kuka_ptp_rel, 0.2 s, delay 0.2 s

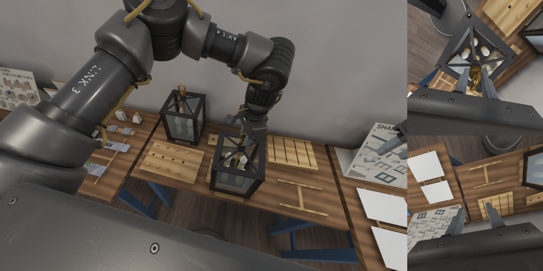R joints 130 54 -133 100 -77 20 -52, 490 -470 382, 0 0 -100, -1 100 0, 48. L joints 110 -8 -109 89 -68 20 123, 477 -46 330, 0 0 -100, 91 42 0, 27. Torso joints 930. Base. Head 14 52. Camera 123 17 769, 60 15 -79, 25 -97 0

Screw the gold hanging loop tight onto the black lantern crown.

R: PTP_REL {A1 -0.06, A2 -0.03, A3 -0.02, A4 -0.13, A5 0.03, A6 0.02, A7 -0.09}
L: PTP_REL {A1 -0.51, A2 -0.21, A3 -0.42, A4 -0.44, A5 0.27, A6 -0.31, A7 -0.74}
L: GRIP(16.8)
